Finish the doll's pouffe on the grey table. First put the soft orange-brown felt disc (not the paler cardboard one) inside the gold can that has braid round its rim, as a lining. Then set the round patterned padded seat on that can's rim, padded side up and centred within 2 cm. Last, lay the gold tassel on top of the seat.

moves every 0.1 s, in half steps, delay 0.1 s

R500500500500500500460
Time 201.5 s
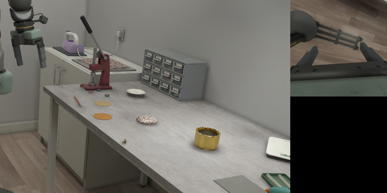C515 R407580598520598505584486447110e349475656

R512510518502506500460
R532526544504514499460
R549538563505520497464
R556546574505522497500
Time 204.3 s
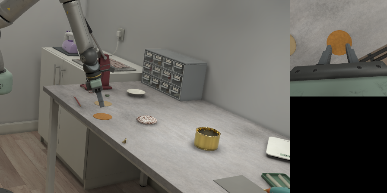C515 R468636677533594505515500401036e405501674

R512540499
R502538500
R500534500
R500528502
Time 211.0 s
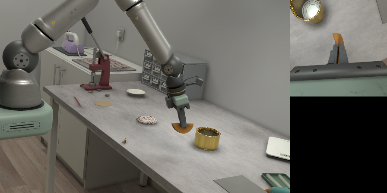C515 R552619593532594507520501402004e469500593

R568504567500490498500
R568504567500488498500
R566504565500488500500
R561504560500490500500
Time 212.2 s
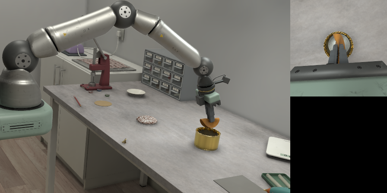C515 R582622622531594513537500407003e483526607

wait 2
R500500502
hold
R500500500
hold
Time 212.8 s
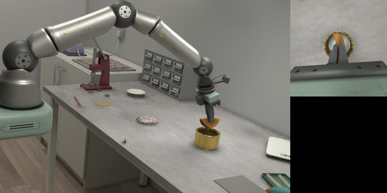C515 R582622622531594513537500407003e483526607

hold
R500524502
R503550505e512526497
R503560503e516532498
R502554500500500498500e514530499
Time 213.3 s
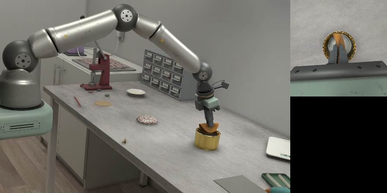C515 R582629623531594513537500407003e485529607

R500550500
R500548500
R502538500
R500534500
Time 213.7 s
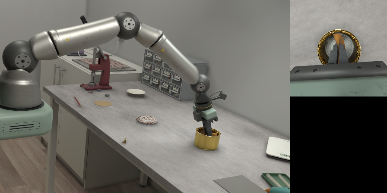C515 R582640623531594512537500407003e487535607

R500528500
R498524500
R500512500
R500504500
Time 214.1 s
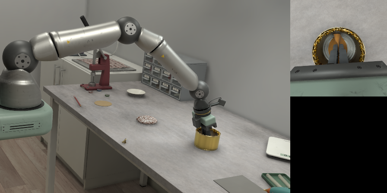C515 R582645623532594512537500407003e489539607

hold
hold
R498500500500500500523
hold
R500500502
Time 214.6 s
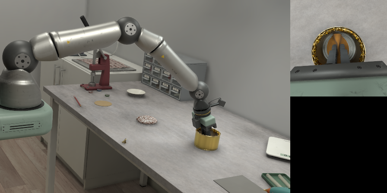C515 R582646623532594512537500407023e489540607

hold
R500494500
R500456500
R500416500
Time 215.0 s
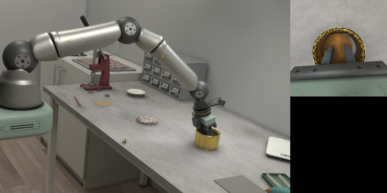C515 R582644623531594512537500407026e489539607

R500400500
R500408498
R500444500
R500482500
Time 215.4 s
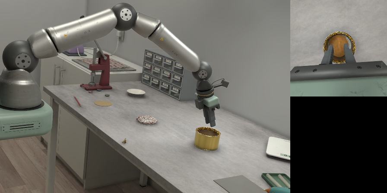C515 R582624623532594513537500407026e484528607

hold
hold
R474504522500492500540
R447510547500486502540
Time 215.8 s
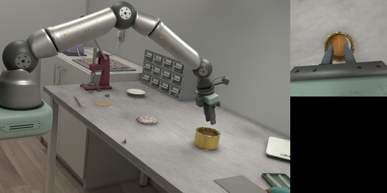C515 R581624623531594513538500407026e483527607

R430510561498486500540
R426512564498486500540
R423512567500484502540
R421512567500484502513e468468520
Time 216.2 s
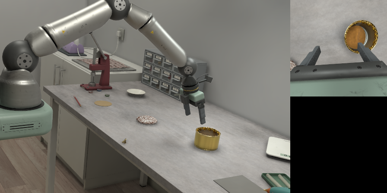C515 R566626637529594516548500412108e477520613

R421510567500486500500e468472522
R421510569500486500500e467478526
R421512567498484502500e467482528
R421512567498484502500
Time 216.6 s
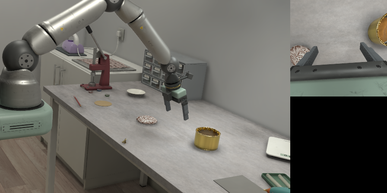C515 R548629652527594519558500419110e469514617

R421512567500486500500
R423512567500486500500
R426512564500486502500
R433512558500486502500
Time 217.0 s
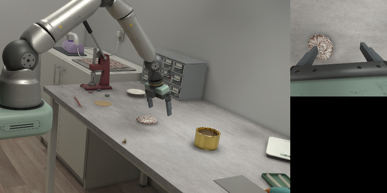C515 R531631667524595521567500426110e462511624

R445510547500484500500
R457508536500486500500
R477506517498492500500
hold
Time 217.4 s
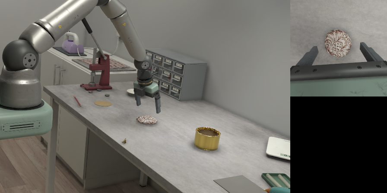C515 R519633676522595524574500433110e457510629

R500500500
hold
R500502502
R510516510
R516532515
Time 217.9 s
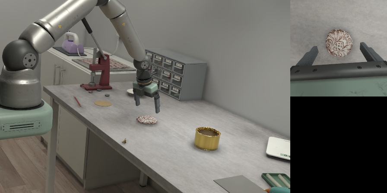C515 R519634676521595523575499434110e456510630

R511542512502500502500
R503544503
R502540500
R500534502
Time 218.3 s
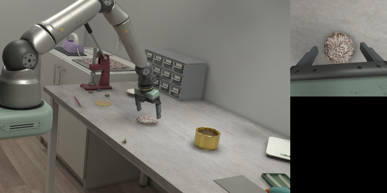C515 R521642679521595524575500433110e461517632

R500526500
R500518500
R500510500
hold
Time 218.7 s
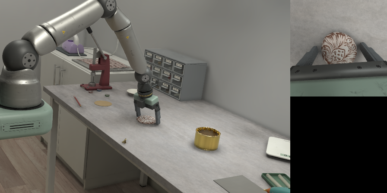C515 R521648679521595524575500434110e463521633

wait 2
R500500500500498500497
hold
R500500500500500500500
R500500500500500500497
